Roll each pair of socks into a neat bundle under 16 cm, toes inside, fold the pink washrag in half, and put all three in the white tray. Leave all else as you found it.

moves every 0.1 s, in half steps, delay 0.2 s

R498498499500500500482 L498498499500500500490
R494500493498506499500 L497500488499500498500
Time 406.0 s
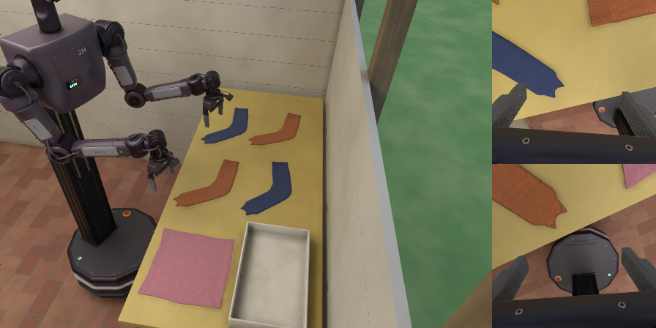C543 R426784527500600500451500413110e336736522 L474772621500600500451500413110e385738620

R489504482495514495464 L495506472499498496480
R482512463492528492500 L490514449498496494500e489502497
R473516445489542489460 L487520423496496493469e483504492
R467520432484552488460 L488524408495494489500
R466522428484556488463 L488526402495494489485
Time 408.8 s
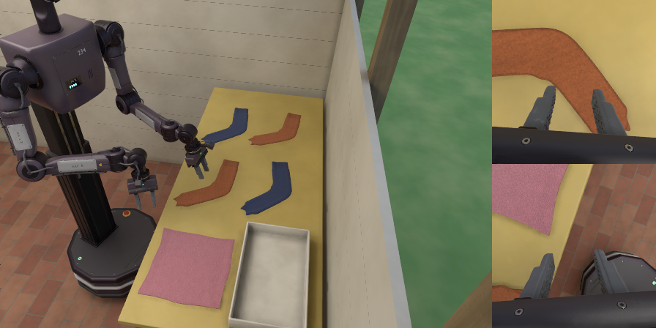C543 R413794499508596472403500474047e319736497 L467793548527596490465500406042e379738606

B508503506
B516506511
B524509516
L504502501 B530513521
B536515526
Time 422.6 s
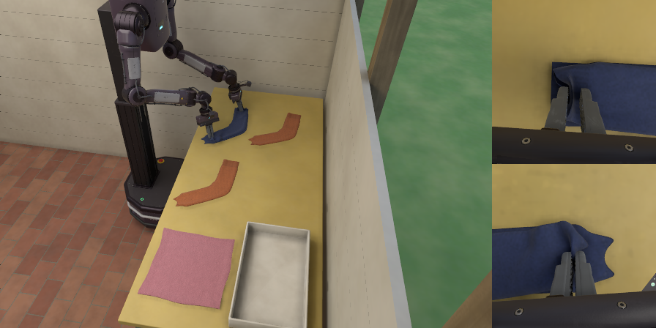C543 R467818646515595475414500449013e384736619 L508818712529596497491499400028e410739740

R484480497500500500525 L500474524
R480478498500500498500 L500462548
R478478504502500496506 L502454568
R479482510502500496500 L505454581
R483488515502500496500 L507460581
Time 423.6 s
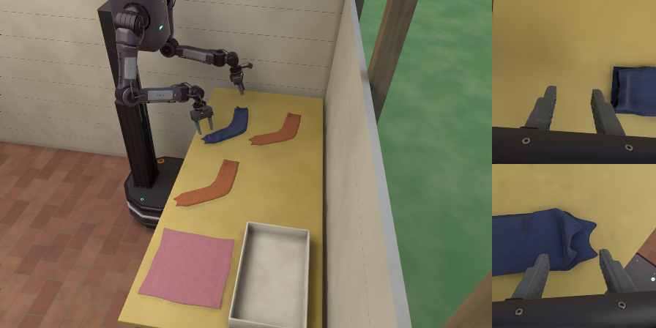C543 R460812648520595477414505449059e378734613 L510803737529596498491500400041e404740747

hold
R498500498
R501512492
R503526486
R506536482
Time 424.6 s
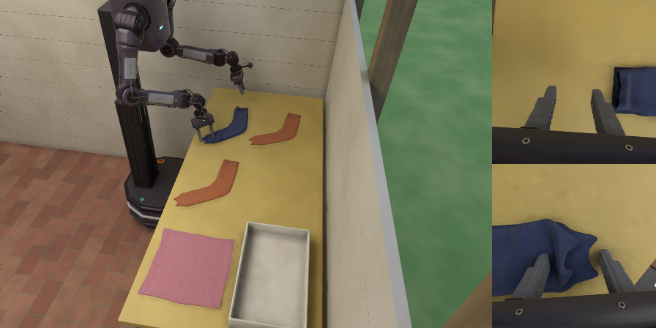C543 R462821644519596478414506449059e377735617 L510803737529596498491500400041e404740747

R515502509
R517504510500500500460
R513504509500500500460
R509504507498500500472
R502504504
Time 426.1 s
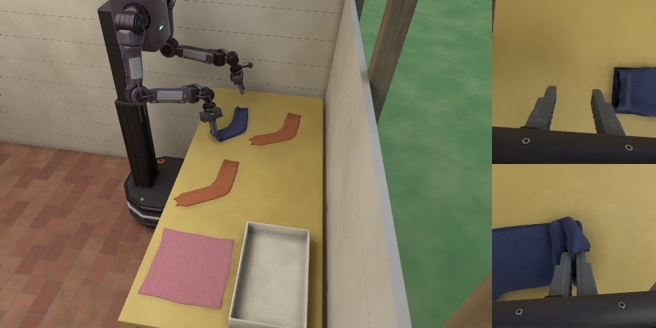C543 R476812652516596475414501449005e390737621 L510803737529596498491500400041e404740747

R536524523495500506500
R527524516498500504500
R515516511500498502530
R505506507
R500496502500500500500
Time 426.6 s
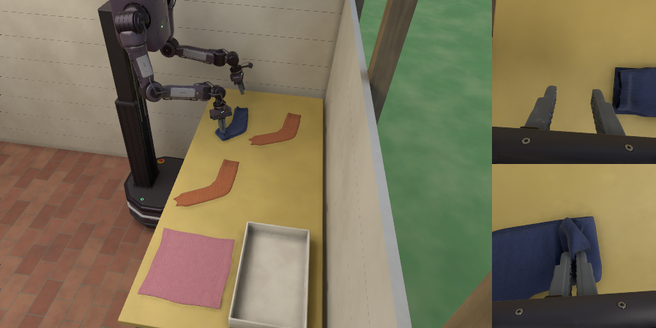C543 R483817657511595472414495449005e401737630 L510803737529596498491500400041e404740747

R496492502
R496490502500500500529
R496482504
R491470507500500498500
R477462510505500492500
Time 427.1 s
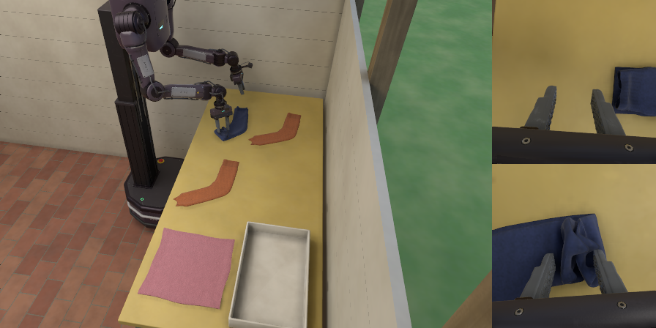C543 R483815657511596472414495449046e402737630 L510803737529596498491500400041e404740747

R465460511507500487500
R461472507507500487500
R468486501507500489500
R484496501505500492500
hold
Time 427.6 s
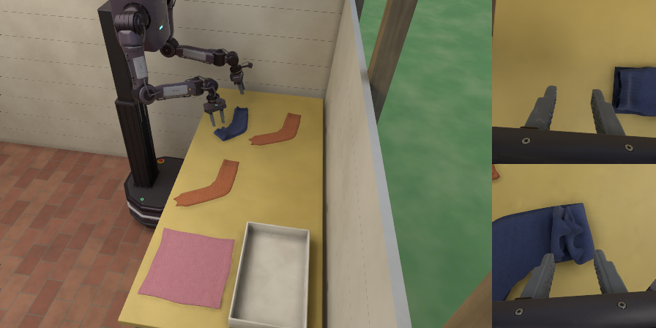C543 R475807659521595478414507449046e392737621 L509803737529596498491500400041e404740747

hold
R498498500
R496498500
hold
hold
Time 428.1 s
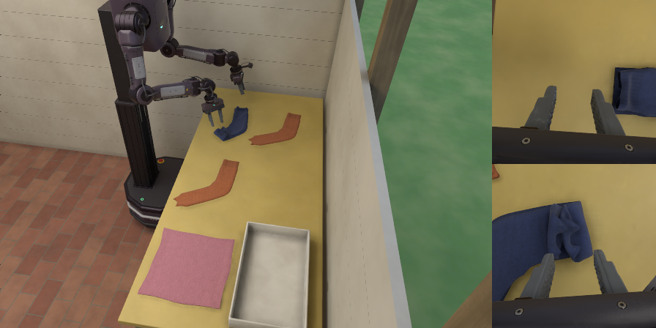C543 R475807659521595479414508449046e391737621 L510803737529596498491500400041e404740747

R498500500
R498500500
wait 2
R499510494
R501522486500498500500
R506536480500494500500
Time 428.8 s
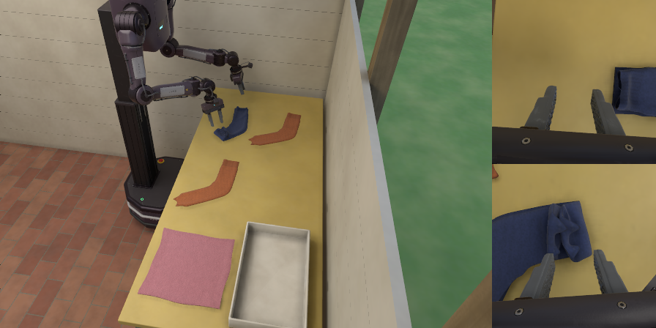C543 R475807659521595479414508449046e390737621 L510803737529596498491500400041e404740747

R508544475500494498500
R506544476500496498500
R503536484500496500500
R501524492
R500512498500500500482
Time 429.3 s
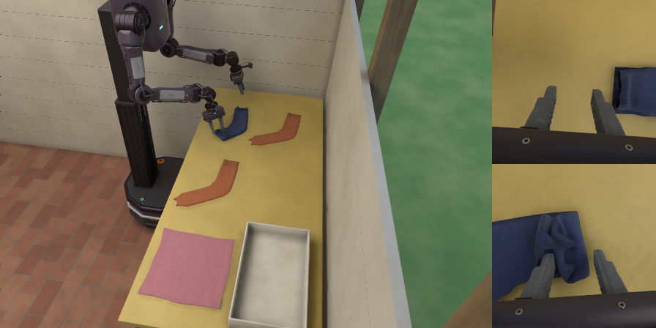C543 R477819653522595480417508445046e389738624 L510803737529596498491500400041e404740747

R508504503
R513500507500500500460
R517500512500500500460
R515500509500500500490
R506500505498500500490
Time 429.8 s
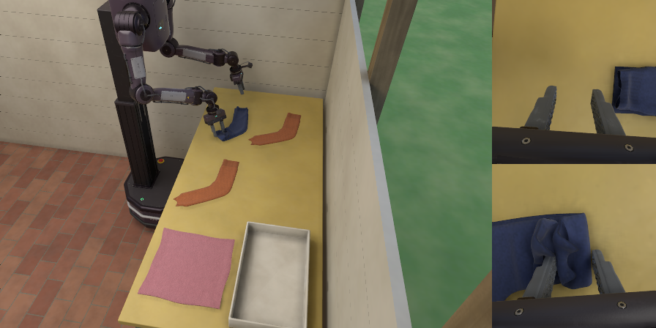C543 R479820654523595480417509445028e392738626 L510803737529596498491500400041e404740747

R500502500498500500495
R498502500
hold
R498502500500500500491
R498500500500500500490
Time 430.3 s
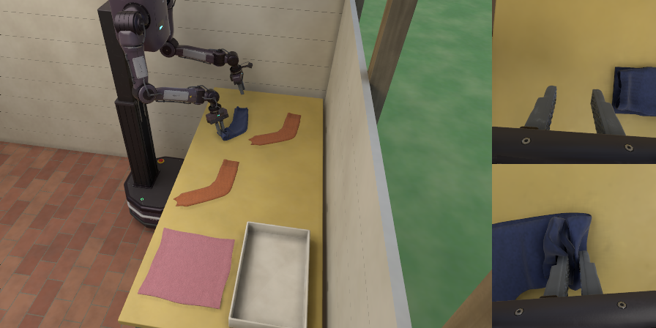C543 R481820655523595479417508445025e393738626 L510803737529596498491500400041e404740747

R498500500500500500490
R498502500500500502493
hold
R498500500500500500495
hold
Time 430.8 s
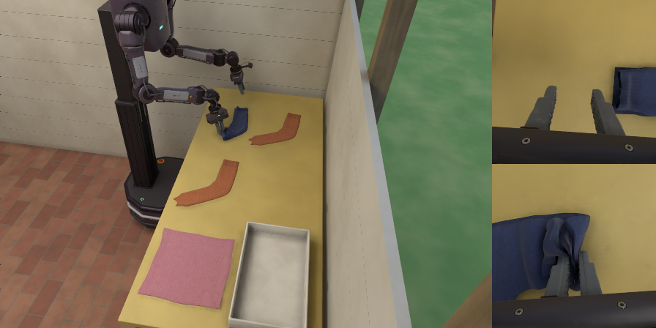C543 R481820656523595480417508445006e393738627 L510803737529596498491500400041e404740747

hold
R502490502
R509474507498502504490
R527454516495502506500
R542444524495502506500
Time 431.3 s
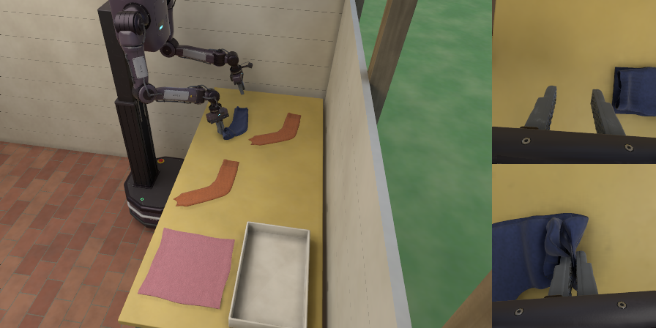C543 R483816657521595479416506445005e395738627 L510803737529596498491500400041e404740747

R550458528495504508500
R554484531495504508500
R552512531495504508500
R546532528495504508500
R532532521497502506500
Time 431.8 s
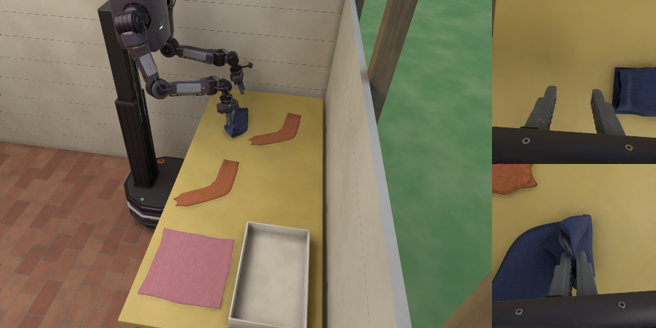C543 R497812665513596473414497448005e411735637 L510803737529596498491500400041e404740747

R519520514498502502530
R507506507
R500496502
R496494498
R496492500502500500538
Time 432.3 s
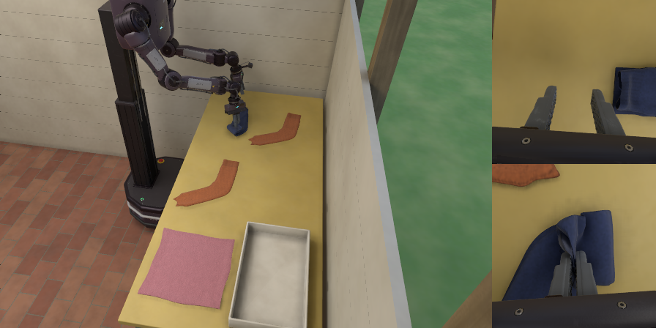C543 R502816668511595472414495449007e420732645 L510803737529596498491500400041e404740747

R496484504
R493474505500500500513
R483466507502498496500
R470464503505498490500
R452474496510498483500
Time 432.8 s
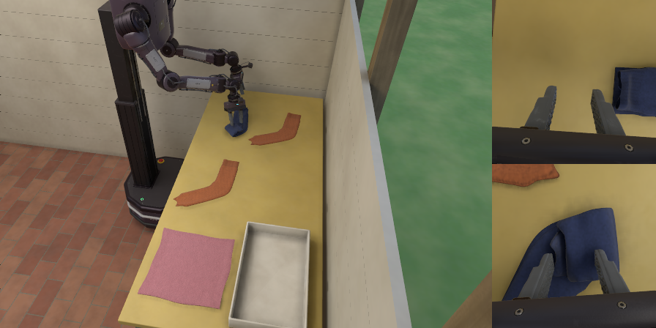C543 R500810669512596473414497449048e417733642 L510803737529596498491500400041e404740747

R447486491512496479500e425520437
R453496490510496483500
R468500493507498489500
R484500499505498494500
hold
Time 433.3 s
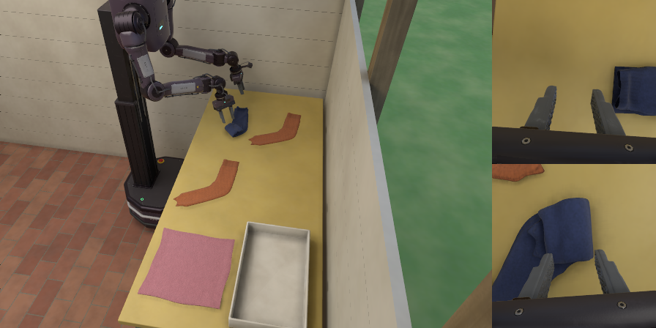C543 R488807667527595482417514447048e400737629 L510803737529596498491500400041e404740747

hold
hold
R501508492500502500500
R503522486
R506536478
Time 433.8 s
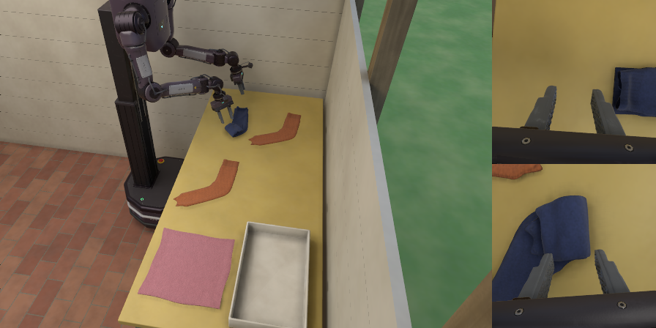C543 R489808666528595482416515447048e399738629 L510803737529596498491500400041e404740747

R506544474500502500500
R506542476
R506536482
R503522490
R500510498500500498480
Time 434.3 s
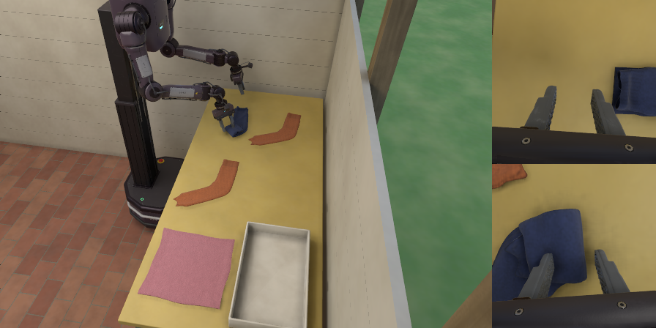C543 R491819661527595482416514448048e400738631 L510803737529596498491500400041e404740747

R506504503
R513500507500500500460
R517496512500500500460
R517494512500500500460
R507498507500500500461
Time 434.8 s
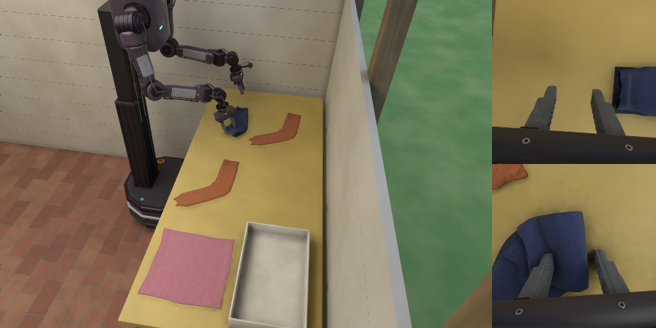C543 R494820663528594482416515448039e403738633 L510803737529596498491500400041e404740747

R502498502
hold
hold
hold
hold
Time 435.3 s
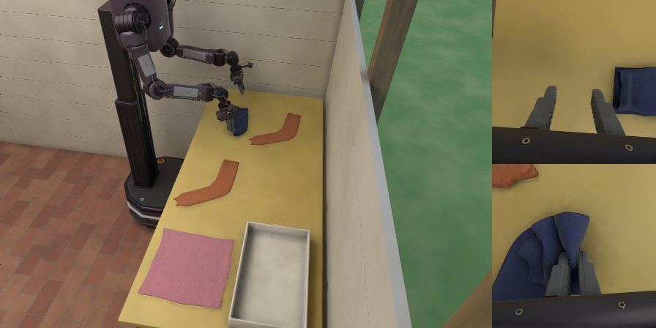C543 R495819664528594482416515448010e404737634 L510803737529596498491500400041e404740747

hold
R500488504498492502500
R501474508498480504500
R507458517498466504500
R510448523495454506500
R515448529492448505500 L498498500
R519458532491446507500
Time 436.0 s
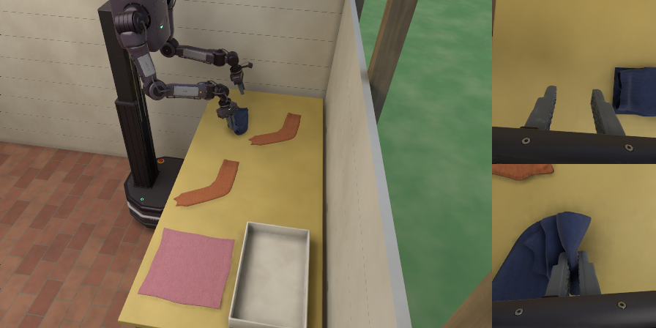C543 R496813666528595486427512432010e404737632 L510803737529596498491500400041e404740747

R515476533491446507500
R511492537492446503500
R505512537490446501500e532488499
R499528534490446501500
R495534534490448501500
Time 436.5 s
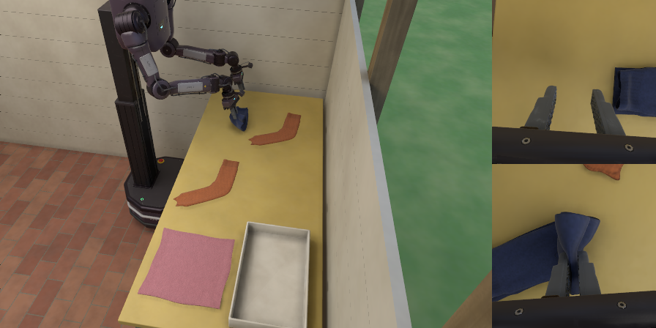C543 R501806676529595492470501405009e411735632 L510803737529596498491500400041e404740747

R495532534492450501500
R496524526494460501500
R496516518496474502526
R495504510498488500500
R496494502
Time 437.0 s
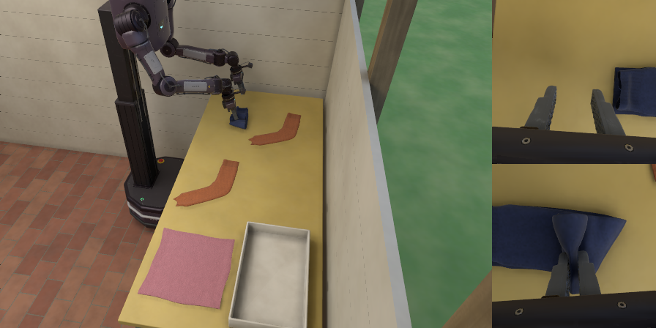C543 R500815684530595497513493401009e417732633 L510803737529596498491500400041e404740747

R496492498
R496490500500500500515
R490478499 L498498498
R484462495500502500500 L497498494500500500503
R472452475500512500500 L492498475502502498500
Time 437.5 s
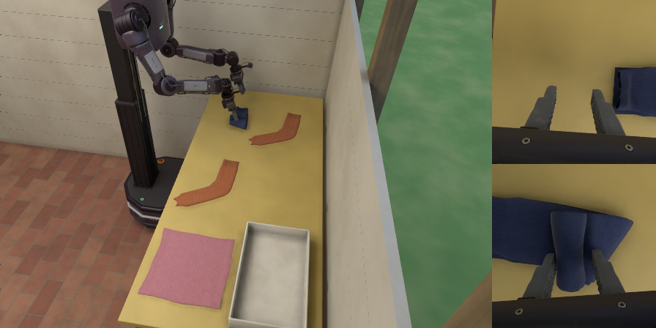C543 R500813685530595497516492402045e416733632 L510803737529596498491500400041e404740747

R458452456502524500500 L486496455504506498500
R448462431502534498500 L478494428508508499500
R444476411502544498500 L474492409510510497500
R442482403502548498500 L470494403510512497500
R442484403502550498500 L470496403510512497505
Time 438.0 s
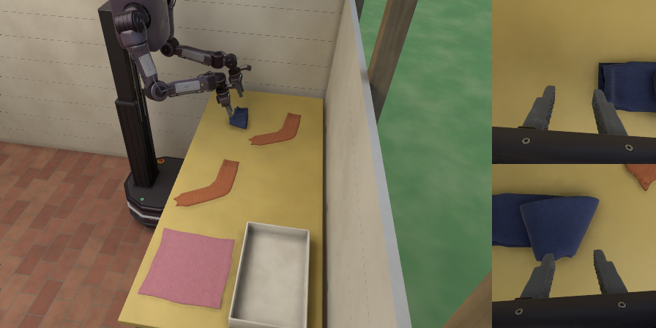C543 R488801671530595492491494401045e401736622 L506802722530595501486506401044e405740752

R442484405502550500500 L472494403510512497500
R447484413500544500500 L474494413510510499500
R466490449500528500500 L483496446506506499500
R487496483 Le516498505
R495498493498504500500 L497498494e511498513
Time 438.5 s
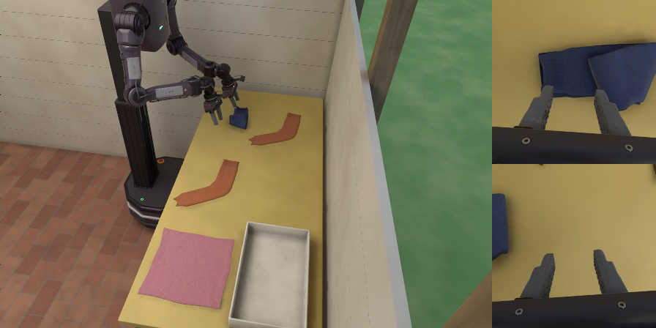C543 R475797648525595482453496412045e383734613 L499801698533594507477516404049e416739752

R475492466500520498500 L489498463502506500500e525496492
R452486428502538498500 L483500424506508499500
R442484409502546498500 L486508404506508499500
R442484409502544498500 L496516409
R456486432500536500500 L502516432502502500500
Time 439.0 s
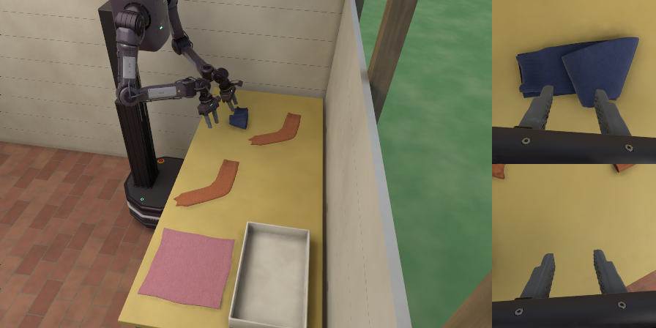C543 R466795634521595478433498426045e372732611 L497802685534594509472519406049e424737747

R472490457500524500500 L504514458
R487494483500512500500 L503508484
hold
R500498502498500500500
hold
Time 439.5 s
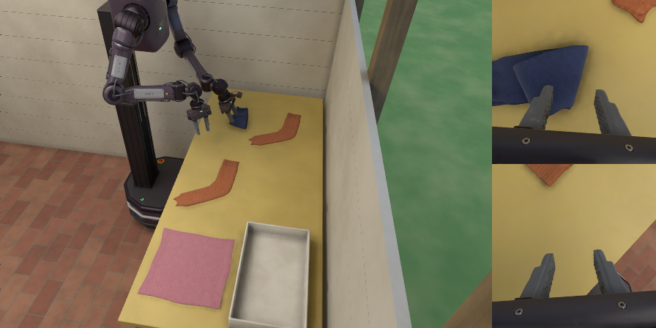C543 R460793623517595475419499441045e363731613 L498806674534594510472520406049e426735736

L498498500
Le509500511
Le518498522
Le520498524
Le518496520
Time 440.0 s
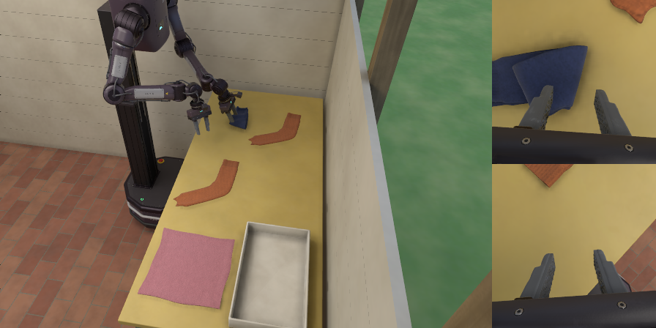C543 R460793623517595475420498441045e364731613 L498805673534593510472520406049e428735739

L498498502498500500500e519496518
Le519494516
L502506502500498500500
L508516503500496500500
L514530501498494502500
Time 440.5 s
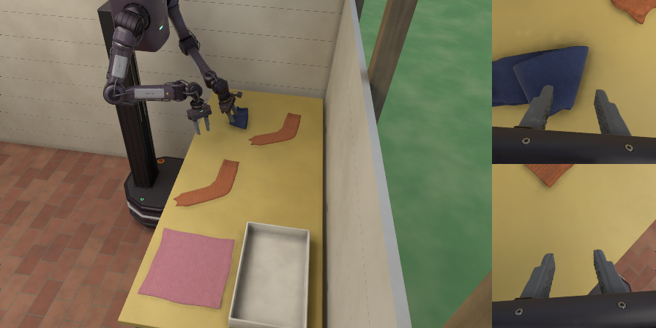C543 R460793623517595475420498441045e364731613 L498806674535593510472520406049e433733743

L520542502498490502500
L520546502500490500500e519484462
L516540501500492500500e521482466
L510528503500494500500
R498498504 L502516502498498500480
